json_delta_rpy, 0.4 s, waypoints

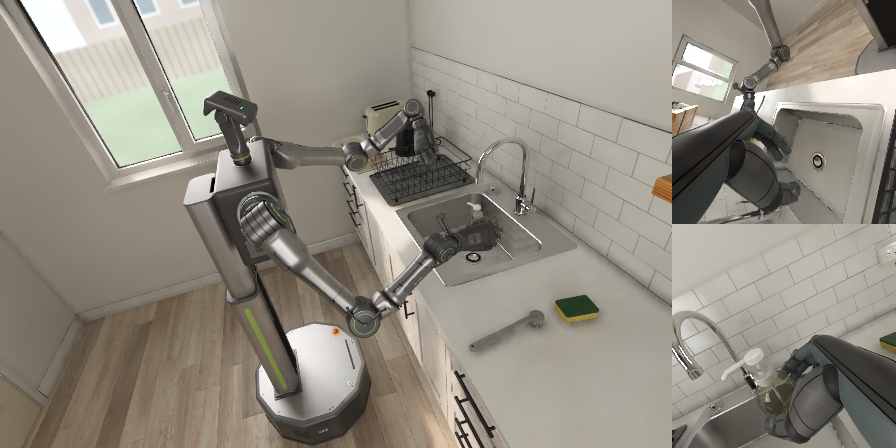R 790 -238 1055, 52 74 -44, 85 -50 17, 54, tips 18 14 148, 25 86 149, 4 85 150, -15 79 144, -33 81 130. L 783 146 1126, 37 -18 -91, 51 86 4, 43, tips 18 -25 148, 28 -86 150, 8 -86 149, -12 -48 79, -26 -46 71. Camera 215 -1166 1880, 7 82 -57, 96 -21 -19

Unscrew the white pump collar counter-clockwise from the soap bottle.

{"right": {"position": {"x": 28.7, "y": 154.0, "z": -33.9}, "rotation": {"roll": -5.5, "pitch": -6.9, "yaw": 9.9}, "grip": 0.34, "thumb": {"thumb_x": 2.9, "thumb_y": 34.9, "thumb_z": -6.2}, "index": {"index_x": -0.4, "index_y": -20.2, "index_z": -5.0}, "middle": {"middle_x": 0.5, "middle_y": -11.8, "middle_z": -3.4}, "ring": {"ring_x": 0.1, "ring_y": -1.5, "ring_z": -0.4}, "little": {"little_x": 0.1, "little_y": 0.3, "little_z": 0.0}}, "left": {"position": {"x": 3.0, "y": -12.3, "z": -4.6}, "rotation": {"roll": 4.5, "pitch": -2.7, "yaw": -8.1}, "thumb": {"thumb_x": 0.2, "thumb_y": 0.0, "thumb_z": 0.0}, "index": {"index_x": 0.0, "index_y": -0.1, "index_z": 0.0}, "middle": {"middle_x": 0.0, "middle_y": -0.4, "middle_z": 0.5}, "ring": {"ring_x": 0.0, "ring_y": 0.0, "ring_z": 0.1}, "little": {"little_x": 0.2, "little_y": 0.0, "little_z": 0.1}}}
